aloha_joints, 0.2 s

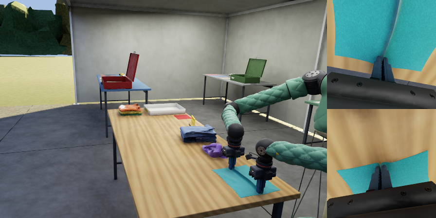R joints 58 37 -73 105 -116 93 153, 723 -109 14, 0 0 -100, -100 -1 0, 4. L joints 72 40 -91 106 72 -81 -22, 718 118 14, 0 0 -100, -100 0 0, 3. Torso joints 680. Base. Camera 1445 907 644, -29 -92 -25, -96 29 3
[1.253, 0.693, -1.593, 1.847, 1.262, -1.420, -0.389, 0.03, 1.013, 0.645, -1.278, 1.828, -2.019, 1.621, 2.670, 0.03, 0.680, 0.000, 0.000, 0.000]

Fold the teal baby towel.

[1.250, 0.692, -1.594, 1.845, 1.260, -1.416, -0.390, 0.00, 1.010, 0.645, -1.279, 1.826, -2.021, 1.617, 2.669, 0.06, 0.680, 0.000, 0.000, 0.000]
